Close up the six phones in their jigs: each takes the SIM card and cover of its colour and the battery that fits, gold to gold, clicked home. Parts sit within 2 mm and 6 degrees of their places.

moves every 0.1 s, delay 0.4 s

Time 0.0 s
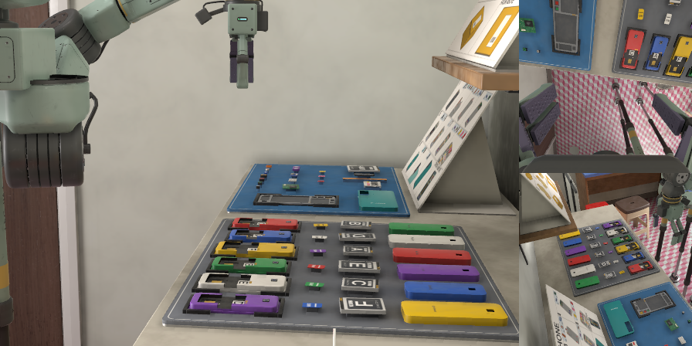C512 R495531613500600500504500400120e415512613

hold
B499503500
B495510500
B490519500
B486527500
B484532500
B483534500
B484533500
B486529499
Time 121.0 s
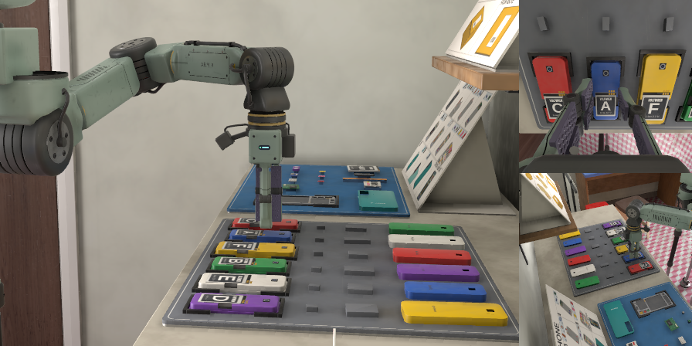C512 R512582570503600499490500400044e447524634

R552500494499500495500e528505482
R552500495500500495500e528505480
R552500495500501494500e528505478
R552500494500501494500e527506477
R547500495499500495500e524506478
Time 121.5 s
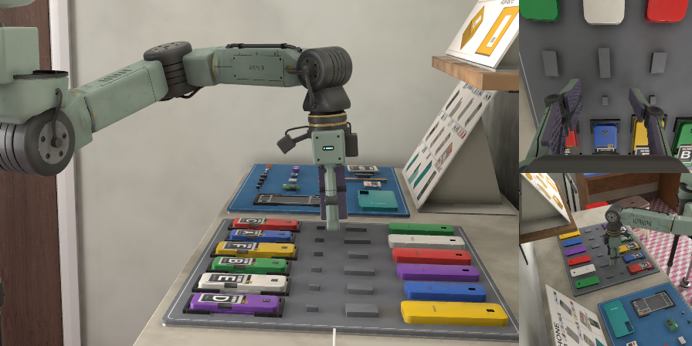C512 R541582567510600498489499401065e464526625

R540501496500500496500e520505480
R528503497500500497500
R518505497500500497500
R508505499
R502503500
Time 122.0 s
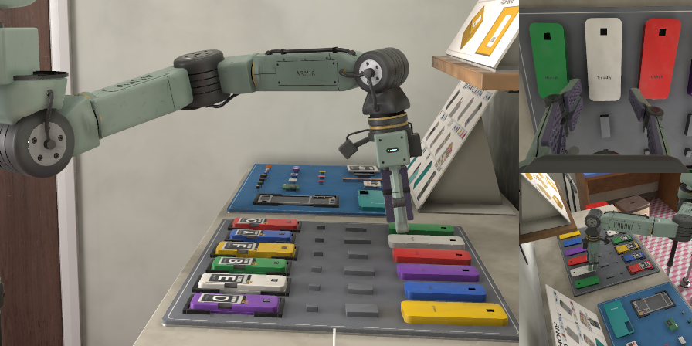C512 R566582565517599498488500401066e479529613

hold
R500501500
hold
hold
R500504501500499500500
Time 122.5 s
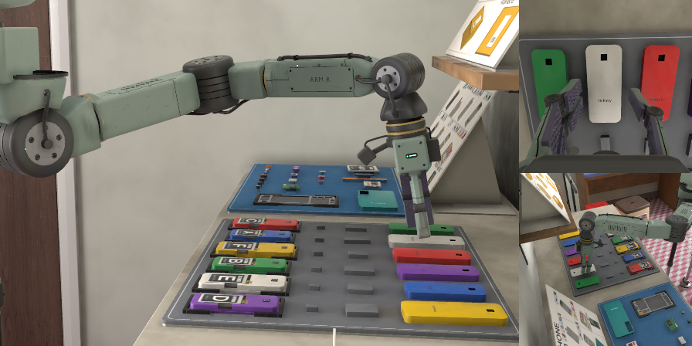C512 R571584564519598498488500401066e481531611

R500508501500498500492
R500509501
R500507500
R500505500
R500504500
hold
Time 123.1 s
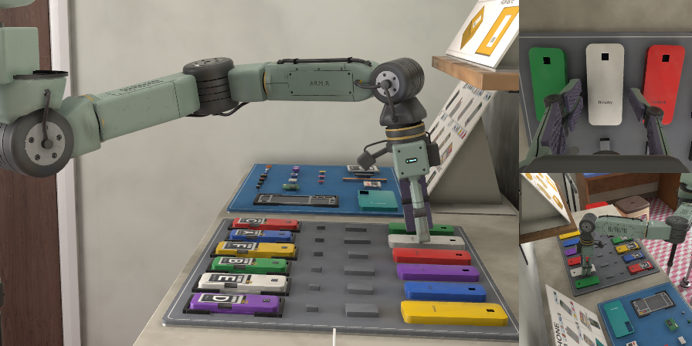C512 R571586564519598498490500401066e481532611

hold
R500499500500500500488
hold
hold
hold
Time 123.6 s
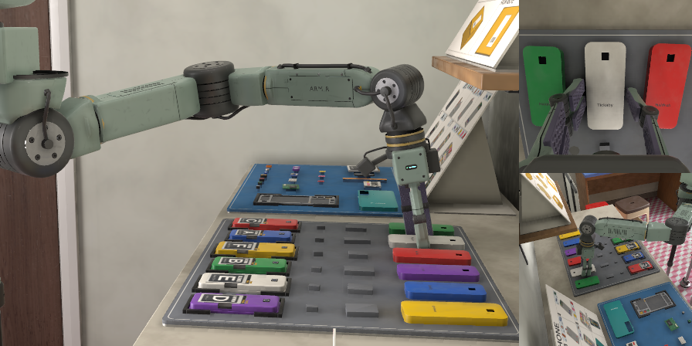C512 R571588564519598498490500400057e481533611

hold
R500500500500500500493
R500500500500500500504
hold
hold
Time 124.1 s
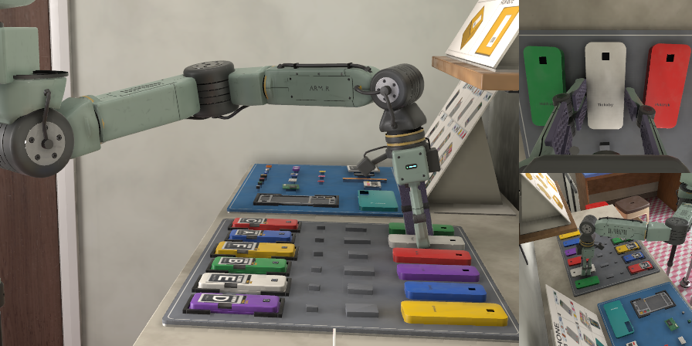C512 R571588564519598498490500400051e481533611

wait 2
R500495500
R499489499
R494486496e497489500
R487487491
R475490483
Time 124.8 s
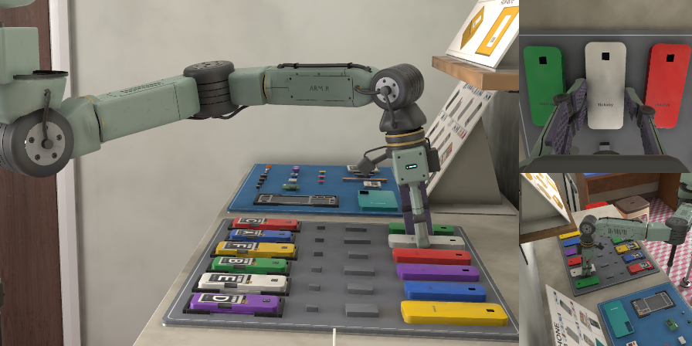C512 R571587564519598498490500400051e481533611

R464495474
R460498471e490491508
R458500470e491490506
R457500470e493491504
R458500470e495492502
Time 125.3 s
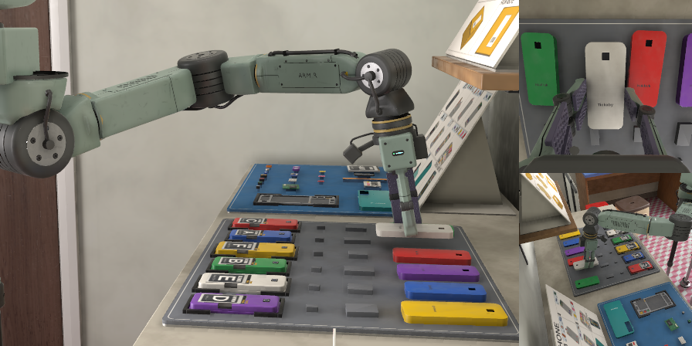C512 R561582557520598498490500400051e477528614

R459500470e497492500
R458501469e500493497
R459500470e501493496
R458500470e503492493
R458500470e505494492
